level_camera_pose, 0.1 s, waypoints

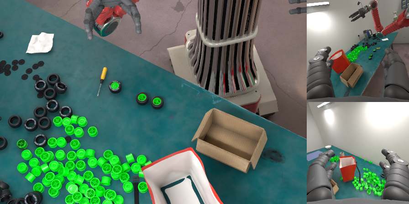R -175 958 755, 11 11 -99, -99 -1 -11, 117, tips 18 -67 147, 18 67 147, -18 67 147, -18 -67 147. L 376 1090 874, -97 7 -22, -17 41 90, 126, tips 18 74 147, 18 -74 147, -18 -74 147, -18 74 147. Camera 2241, -6 88 48, 100 7 0
R456739439511511401401499489117t500500500i500500500m500500500r500500500 L594773469403507478483541590126t500500500i500500500m500500500r500500500

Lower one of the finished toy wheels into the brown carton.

R452756447503522402400502497095t500510500i500486500m500486500r500514500 L594772468403507478483541590126
